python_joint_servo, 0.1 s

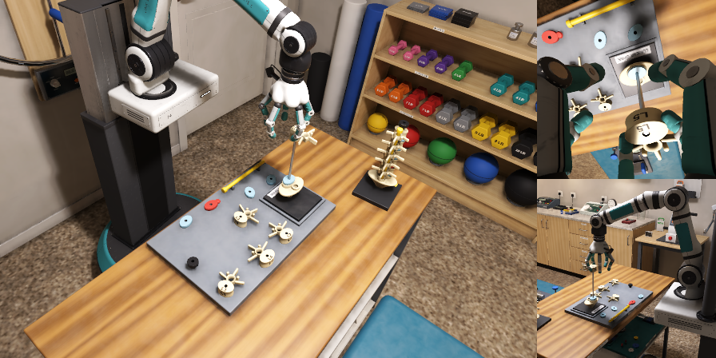R joints -3 11 105 0 65 -8, 539 24 288, -2 -1 -100, 98 19 -2, 82, tips 0 -48 147, 46 -15 146, 30 40 146, -30 40 147, -46 -15 147. Torso joints 675. Base. Camera 943 -790 921, -35 65 -68, 84 54 8
arm.servo_j([-0.050, 0.185, 1.837, -0.005, 1.142, -0.138])
arm.gripper.move(0.082)
arm.move_thumb(0.000, -0.048, 0.147)
arm.move_index(0.046, -0.015, 0.146)
arm.move_middle(0.030, 0.040, 0.146)
arm.move_ring(-0.030, 0.040, 0.147)
arm.move_little(-0.046, -0.015, 0.147)
torso.move(0.675)
base.move(0.000, 0.000, 0.000)

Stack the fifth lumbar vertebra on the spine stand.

arm.servo_j([-0.042, 0.158, 1.965, 0.013, 0.945, -0.155])
arm.gripper.move(0.067)
arm.move_thumb(0.000, -0.049, 0.147)
arm.move_middle(0.010, 0.036, 0.142)
arm.move_ring(-0.010, 0.037, 0.143)
arm.move_little(-0.046, -0.015, 0.146)
